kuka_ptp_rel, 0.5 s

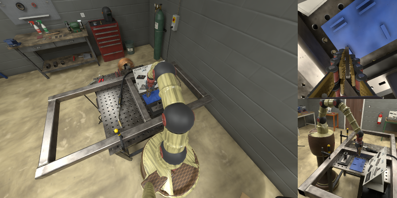R joints 27 20 53 64 10 44 7, 596 -247 108, 4 11 -99, -65 -75 -11, 7. Torso joints 415. Base. Camera 39 145 978, 48 -34 -81, -58 -81 0

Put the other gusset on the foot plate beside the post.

PTP_REL {A1 -2.75, A2 -9.03, A3 4.82, A4 8.72, A5 -10.79, A6 -8.36, A7 -23.22}
GRIP(0.0)
